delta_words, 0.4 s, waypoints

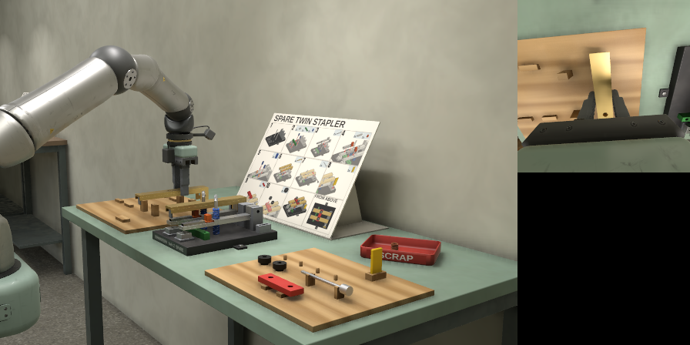R -207 301 1600, 1 100 0, 57 0 -82, 29. Base. Camera 373, 0 16 99, 100 0 0

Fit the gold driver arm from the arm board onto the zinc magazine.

R right 73 up 53 near 127 tipaway 0 close 29
